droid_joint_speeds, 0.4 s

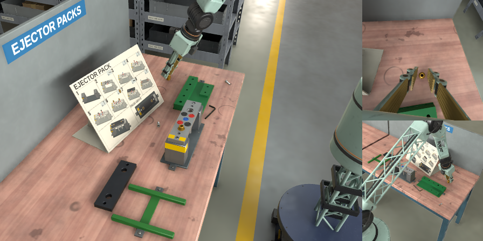R joints 96 53 99 -53 4 61, -97 -935 47, -11 -40 -91, -97 26 0, 36. Torso joints 234. Camera 1184 -546 821, -76 -18 -63, -28 96 6

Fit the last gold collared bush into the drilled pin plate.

[0.00, 0.00, -0.01, 0.15, 0.00, -0.16, 0.99, 0.000]
